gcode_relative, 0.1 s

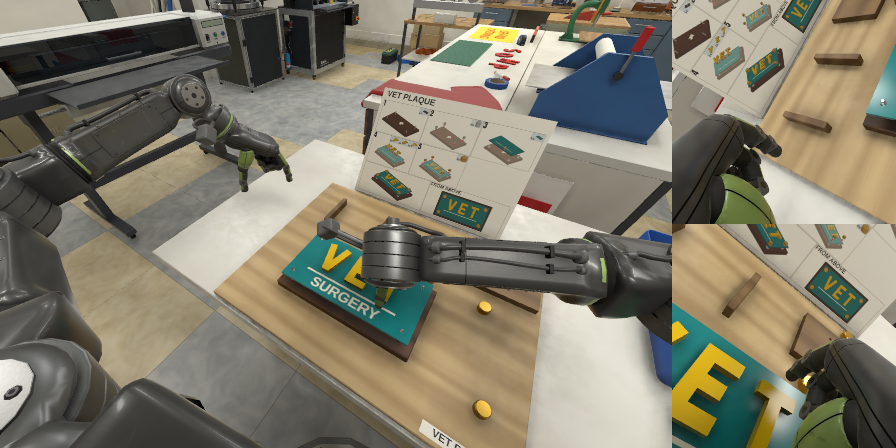R 411 57 88, 0 0 -100, 99 -15 0, 60, tips 15 -5 125, 15 98 125, 6 43 74, -10 40 66, -22 39 60. L 509 389 157, 0 0 -100, -72 70 0, 61, tips 15 5 124, 15 -98 125, 6 -44 74, -10 -40 66, -21 -39 59. Base. Camera 98 36 531, 65 29 -70, 40 -92 0

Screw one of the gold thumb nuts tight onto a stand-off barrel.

T1 G91 G1 X0.1 Y0.0 Z2.3 A0.0 B0.0 C0.0 S60.7
T2 G91 G1 X0.0 Y0.0 Z0.0 A0.0 B0.0 C0.0 S60.7
